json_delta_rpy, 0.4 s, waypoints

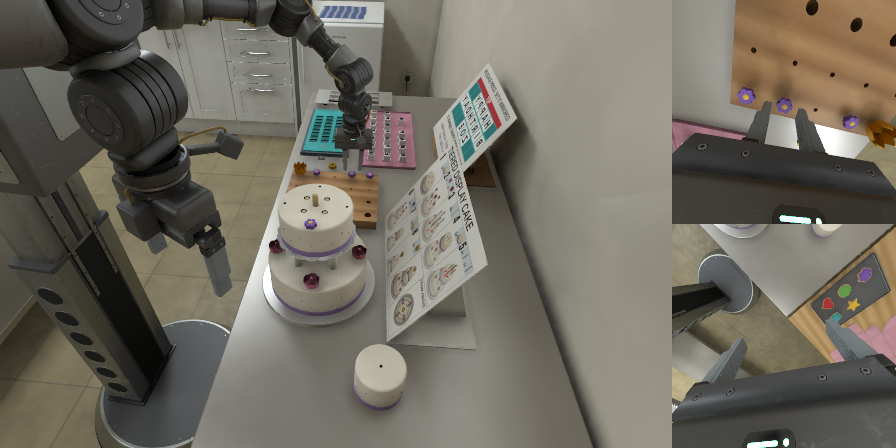R 432 -290 1213, 0 0 -100, 91 -42 0, 110. L 536 469 876, -1 0 -100, -99 -12 1, 34. Base. Camera 670 -595 1579, -13 74 -66, 98 17 0

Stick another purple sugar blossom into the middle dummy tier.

{"right": {"position": {"x": -0.2, "y": -0.9, "z": -0.1}}, "left": {"position": {"x": -0.5, "y": 0.5, "z": -22.5}, "rotation": {"roll": 0.2, "pitch": -0.3, "yaw": 0.0}}, "base": {"forward": 0.1, "left": 0.0, "turn_left": 0.0}}
